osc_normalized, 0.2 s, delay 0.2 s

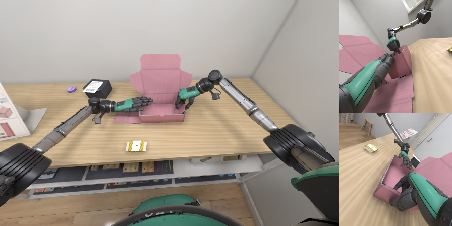R 528 -142 55, 2 17 -98, 13 98 18, 13, tips 14 28 124, 15 67 125, 7 45 63, -10 42 56, -22 42 51. L 552 83 8, -3 -61 -79, -11 79 -60, 29, tips 54 -105 74, 27 -144 97, 4 -154 102, -18 -145 97, -39 -123 85. Base. Head -8 43. Camera 116 -12 488, 66 -11 -74, -14 -99 1

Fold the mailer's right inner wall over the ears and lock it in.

[0.000, 0.000, 0.000, 0.000, 0.000, 0.000, 1.00, 0.000, 0.000, 0.000, 0.000, 0.000, 0.000, 0.000, 0.000, 0.000, 0.000, 0.000, 0.000, 0.000, 0.000, 0.000, 0.021, -0.002, 0.004, -0.006, -0.066, 0.000, 0.32, 0.008, 0.006, 0.000, 0.000, 0.000, 0.000, 0.000, 0.000, 0.000, 0.000, 0.000, 0.000, 0.000, 0.000, 0.000, 0.000, 0.000, 0.000, 0.000, 0.000]
